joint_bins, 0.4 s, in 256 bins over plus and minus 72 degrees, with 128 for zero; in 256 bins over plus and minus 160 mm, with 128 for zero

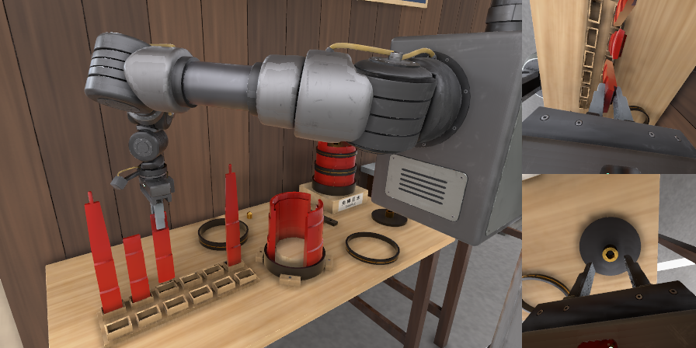R joints 81 49 -124 79 -49 2 -57, 498 -468 76, -1 0 -100, -1 -100 0, 54. L joints 99 44 -122 80 -66 11 36, 568 430 229, 0 0 -100, 100 -1 0, 16. Torso joints 824. Base. Camera -191 620 631, 78 -52 -35, -56 -83 0

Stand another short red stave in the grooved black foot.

128 128 128 128 128 128 128 125 135 125 131 153 124 124 143 22 128 128 128 128
